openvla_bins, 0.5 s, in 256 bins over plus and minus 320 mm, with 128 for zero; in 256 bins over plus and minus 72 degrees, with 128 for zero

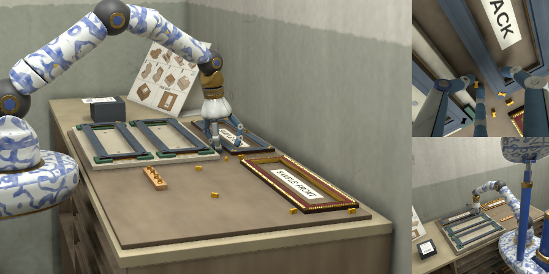R 43 26 2018, 12 95 28, 74 10 -67, 42, tips 0 -20 147, 44 25 146, -14 9 149. Base. Camera 554, 0 -97 -25

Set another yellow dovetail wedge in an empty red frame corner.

128 119 126 128 128 128 47 128 129 128 128 128 128 129 128 128 128 128 128
